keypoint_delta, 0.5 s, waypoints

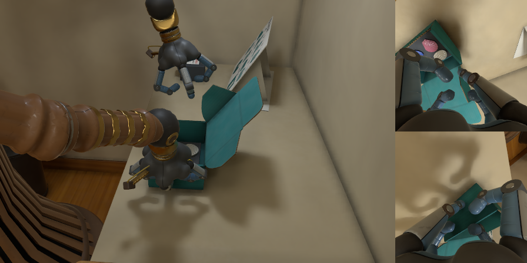R -57 651 781, 3 89 46, 5 -46 89, 15, tips 0 0 178, 34 0 132, 0 35 125, -34 0 132. L -6 511 1042, 33 94 -6, -17 12 98, 15, tips 0 0 179, 35 0 132, 0 -34 132, -34 0 132. Base. Camera 689, 2 53 85, 100 -3 0

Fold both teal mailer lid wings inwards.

R500515500499496509498510483t500502499i501500501m499496514r500500500 L506600559430502409417485422t500500500i500500500m500500500r500500500 B500500500
